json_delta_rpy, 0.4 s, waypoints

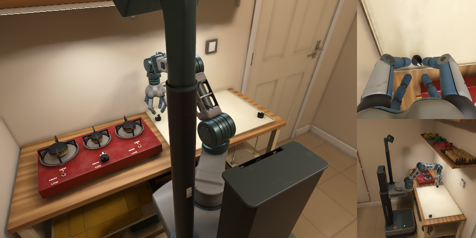R 634 -27 79, 0 0 -100, -62 78 0, 45, tips 0 -32 158, 32 0 158, 0 32 157, -32 0 157. Base. Camera -341 304 711, 74 -35 -57, -45 -89 -3

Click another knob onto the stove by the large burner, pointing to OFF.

{"arm": {"position": {"x": -0.7, "y": 1.3, "z": -31.7}, "rotation": {"roll": 0.0, "pitch": -0.1, "yaw": 1.2}, "thumb": {"thumb_x": 0.0, "thumb_y": -0.2, "thumb_z": 0.1}, "index": {"index_x": -0.6, "index_y": 0.0, "index_z": 0.4}, "middle": {"middle_x": 0.0, "middle_y": 0.4, "middle_z": 0.6}, "ring": {"ring_x": -0.1, "ring_y": 0.0, "ring_z": -0.1}}}
